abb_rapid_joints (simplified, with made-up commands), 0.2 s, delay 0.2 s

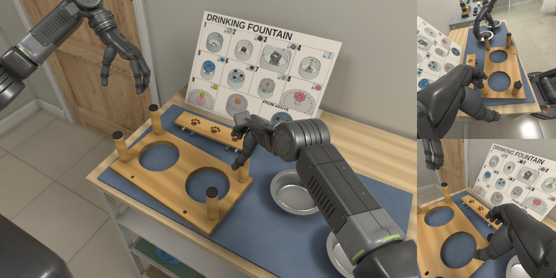R joints 88 56 -83 104 95 -43 27, 516 -129 144, -14 46 -88, 90 43 8, 79, tips 15 0 124, 21 95 126, 4 93 125, -13 94 122, -28 94 107. L joints 83 34 -48 61 104 -107 -33, 523 211 202, -41 -5 -91, -27 96 7, 83, tips 14 2 125, 21 -96 126, 4 -97 126, -13 -96 122, -28 -97 106. Torso joints 239. Base. Camera 64 -334 681, 59 37 -71, 51 -86 -2
T_ROB_R: MoveAbsJ [88.3,56.0,-83.3,103.9,94.9,-43.3,27.4], v10, fine, tool0;
T_ROB_R: g_MoveTo 79.2;
T_ROB_R: Set_thumb [14.7,-0.1,124.5];
T_ROB_R: Set_index [21.0,94.8,125.6];
T_ROB_R: Set_middle [4.3,93.4,125.2];
T_ROB_R: Set_ring [-12.9,94.4,122.0];
T_ROB_R: Set_little [-27.7,94.0,107.4];
T_ROB_L: MoveAbsJ [82.8,33.8,-48.2,61.4,103.7,-106.7,-32.8], v10, fine, tool0;
T_ROB_L: g_MoveTo 83.5;
T_ROB_L: Set_thumb [14.5,1.9,124.6];
T_ROB_L: Set_index [20.8,-96.0,126.0];
T_ROB_L: Set_middle [3.8,-97.1,125.6];
T_ROB_L: Set_ring [-12.6,-96.3,122.0];
T_ROB_L: Set_little [-27.8,-96.7,106.0];
Set_torso [238.6];
Set_base [0.0,0.0,0.0];

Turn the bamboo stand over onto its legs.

T_ROB_R: MoveAbsJ [86.0,49.2,-81.2,99.2,103.2,-47.5,6.4], v150, fine, tool0;
T_ROB_R: g_MoveTo 80.1;
T_ROB_R: Set_thumb [14.9,-0.2,124.6];
T_ROB_R: Set_index [21.1,94.5,125.7];
T_ROB_R: Set_middle [4.4,93.8,125.2];
T_ROB_R: Set_ring [-12.8,95.2,121.9];
T_ROB_R: Set_little [-28.0,95.5,107.0];
T_ROB_L: MoveAbsJ [82.6,45.0,-51.3,70.3,108.0,-106.5,-36.8], v300, fine, tool0;
T_ROB_L: g_MoveTo 83.9;
T_ROB_L: Set_thumb [14.6,1.4,124.4];
T_ROB_L: Set_index [21.1,-95.4,125.8];
T_ROB_L: Set_middle [3.8,-96.7,125.6];
T_ROB_L: Set_ring [-12.5,-96.7,121.9];
T_ROB_L: Set_little [-27.8,-97.2,105.7];
